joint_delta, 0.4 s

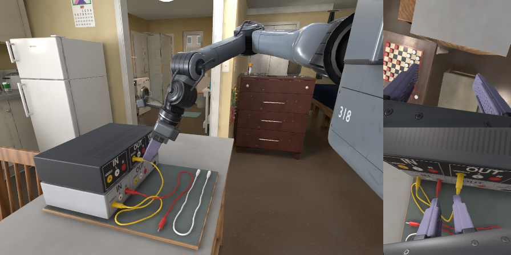R joints 110 58 -121 124 -51 -19 -49, 496 -237 159, 46 15 -88, 32 -95 0, 23. L joints 146 -4 127 94 71 38 -74, 511 403 404, 25 -23 -94, -97 -7 -24, 94. Torso joints 583. Base. Camera 228 250 428, 25 -91 -32, -96 -27 0

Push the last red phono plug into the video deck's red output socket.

R485542487526560548295503 B500500500
